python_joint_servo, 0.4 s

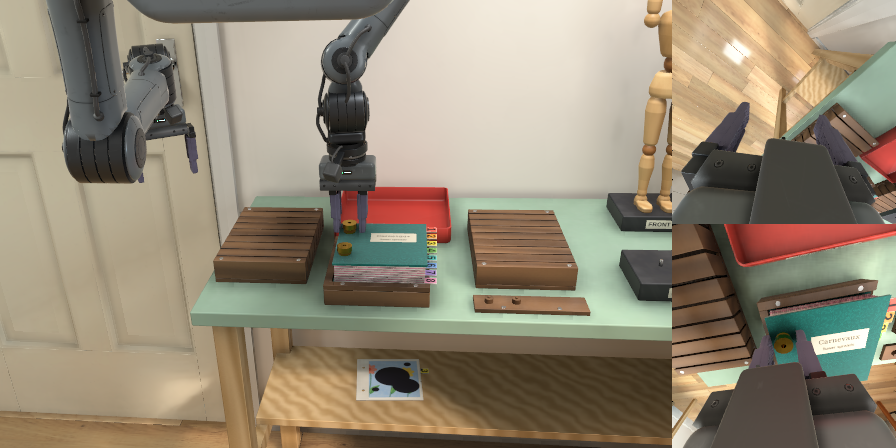R joints 84 -3 -142 100 -40 -14 -171, 301 -39 89, 1 0 -100, 1 -100 0, 34. L joints -2 3 8 103 16 -102 7, 410 333 147, 0 0 -100, 50 -87 0, 94. Torso joints 531. Base. Camera -773 -166 599, 90 13 -43, 12 -99 -4
right.servo_j([1.462, -0.054, -2.479, 1.751, -0.692, -0.253, -2.986])
right.gripper.move(0.034)
left.servo_j([-0.038, 0.050, 0.135, 1.800, 0.276, -1.777, 0.120])
left.gripper.move(0.094)
torso.move(0.531)
base.move(0.000, 0.000, 0.000)

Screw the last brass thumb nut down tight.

right.servo_j([1.463, -0.054, -2.478, 1.750, -0.692, -0.253, -2.985])
right.gripper.move(0.019)
